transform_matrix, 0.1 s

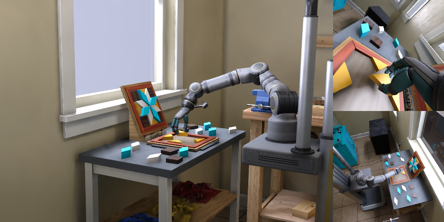R 544 20 60, 1 0 -100, 38 93 0, 29, tips 13 18 104, 18 60 105, 3 60 105. Base. Camera -437 1891 527, 49 -86 -17, -87 -49 1
matrix: -0.925 0.379 0.007 0.544 0.379 0.925 0.001 0.020 -0.006 0.004 -1.000 0.060; gripper: 0.029; thumb: 0.013 0.018 0.104; index: 0.018 0.060 0.105; middle: 0.003 0.060 0.105
base: 0.000 0.000 0.000

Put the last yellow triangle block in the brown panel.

matrix: -0.981 0.195 0.000 0.540 0.195 0.981 -0.002 -0.028 0.000 -0.002 -1.000 0.059; gripper: 0.014; thumb: 0.013 0.023 0.104; index: 0.018 0.057 0.105; middle: 0.003 0.058 0.105
